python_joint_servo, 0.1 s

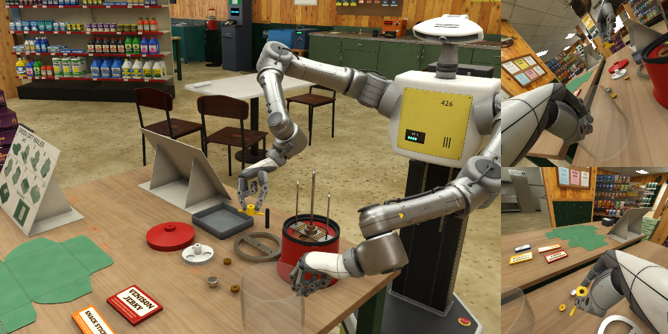R joints 101 64 -111 100 -128 57 -36, 719 -292 233, 44 28 -85, 54 -84 0, 8, tips 16 33 134, 17 66 135, 7 48 68, -11 47 60. L joints 73 16 -54 35 114 -48 -62, 834 -32 135, 12 -34 -93, -32 87 -36, 0, tips 17 -43 133, 27 -57 135, 7 -57 135, -11 -47 60. Torso joints 683. Base. Camera 1569 411 794, -72 -59 -37, -64 77 0
right.servo_j([1.757, 1.122, -1.937, 1.744, -2.227, 1.003, -0.633])
right.gripper.move(0.008)
right.move_thumb(0.016, 0.033, 0.134)
right.move_index(0.017, 0.066, 0.135)
right.move_middle(0.007, 0.048, 0.068)
right.move_ring(-0.011, 0.047, 0.060)
left.servo_j([1.281, 0.285, -0.935, 0.607, 1.998, -0.839, -1.086])
left.gripper.move(0.000)
left.move_thumb(0.017, -0.043, 0.133)
left.move_index(0.027, -0.057, 0.135)
left.move_middle(0.007, -0.057, 0.135)
left.move_ring(-0.011, -0.047, 0.060)
torso.move(0.683)
base.move(0.000, 0.000, 0.000)

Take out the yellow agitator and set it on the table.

right.servo_j([1.659, 1.097, -1.953, 1.696, -2.358, 0.879, -0.610])
right.gripper.move(0.000)
right.move_thumb(0.017, 0.050, 0.129)
right.move_index(0.020, 0.049, 0.129)
left.servo_j([1.278, 0.292, -0.935, 0.621, 2.000, -0.836, -1.082])
left.move_thumb(0.016, -0.080, 0.113)
left.move_index(0.020, -0.035, 0.123)
left.move_middle(0.004, -0.032, 0.118)
left.move_ring(-0.011, -0.046, 0.061)
torso.move(0.682)
